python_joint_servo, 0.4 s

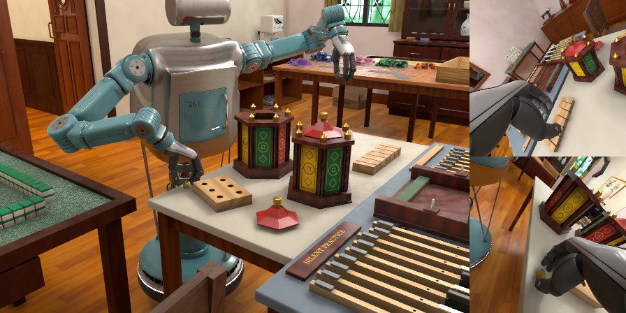R joints 31 58 -22 122 84 -74 -36, 418 -232 24, 0 0 -100, 26 97 0, 26, tips 15 26 124, 24 68 125, 6 67 126. L joints 151 79 -110 114 96 -76 21, 483 358 282, 0 0 -100, -97 26 0, 32, tips 15 -23 124, 24 -71 125, 7 -71 125. Torso joints 199. Base. Camera 1496 -814 544, -77 54 -34, 58 81 -1
right.servo_j([0.533, 1.006, -0.376, 2.123, 1.472, -1.297, -0.633])
right.gripper.move(0.026)
right.move_thumb(0.015, 0.026, 0.124)
right.move_index(0.024, 0.068, 0.125)
right.move_middle(0.006, 0.067, 0.126)
left.servo_j([2.627, 1.386, -1.919, 1.994, 1.674, -1.329, 0.363])
left.gripper.move(0.032)
left.move_thumb(0.015, -0.023, 0.124)
left.move_index(0.024, -0.071, 0.125)
left.move_middle(0.007, -0.071, 0.125)
torso.move(0.199)
base.move(0.000, 0.000, 0.000)

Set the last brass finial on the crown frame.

right.servo_j([0.516, 1.002, -0.382, 2.116, 1.459, -1.281, -0.646])
right.gripper.move(0.013)
right.move_thumb(0.015, 0.033, 0.124)
right.move_index(0.024, 0.062, 0.125)
right.move_middle(0.006, 0.058, 0.126)
left.move_thumb(0.015, -0.023, 0.125)
left.move_middle(0.006, -0.071, 0.125)
